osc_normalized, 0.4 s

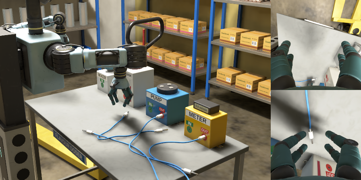R 419 -91 880, 1 1 -100, -49 87 0, 43, tips 18 -29 131, 19 30 131, -19 30 132, -19 -30 131. L 336 384 1027, 0 0 -100, 97 26 0, 112, tips 19 66 131, 19 -66 131, -19 -66 131, -19 66 131. Base. Camera -508 -1514 1568, 55 76 -34, 81 -58 -1

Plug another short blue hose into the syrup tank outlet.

[0.004, -0.054, 0.011, 0.006, -0.002, 0.064, 0.27, 0.000, 0.005, 0.006, 0.000, -0.008, 0.001, 0.000, -0.010, 0.000, 0.000, 0.000, 0.000, 0.000, 0.000, 0.000, 0.000, 0.000, 0.000, -1.00, 0.000, 0.000, 0.000, 0.000, 0.000, 0.000, 0.000, 0.000, 0.000, 0.000, 0.000, 0.000, 0.000, 0.000, 0.000]
